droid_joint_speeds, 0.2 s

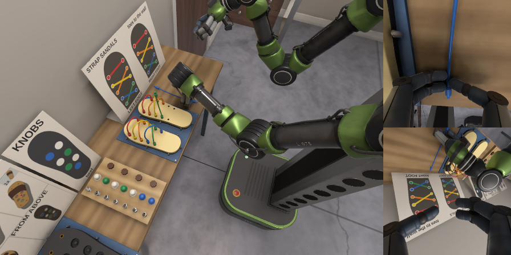R joints 2 14 131 0 -98 -99, 591 -148 1087, 52 62 -59, -53 77 35, 27, tips 0 -22 129, 12 22 130, -12 21 130. L joints -21 23 79 37 -90 114, 559 -33 820, -5 3 -100, -4 -100 -3, 3, tips 0 12 128, 12 -8 131, -12 -9 131. Torso joints 597. Base. Camera 359 503 1586, 16 -46 -87, -93 -37 3

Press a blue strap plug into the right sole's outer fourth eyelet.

[0.00, 0.00, 0.01, 0.00, 0.00, 0.00, 0.79, 0.000, 0.000, 0.000, 0.000, 0.000, 0.000, 0.000, 0.000, 0.000, -0.01, 0.01, 0.13, 0.00, -0.11, 0.09, 1.00, 0.000, -0.010, -0.001, 0.000, 0.013, 0.000, 0.000, -0.007, 0.001, 0.000, 0.000, 0.000, 0.00]
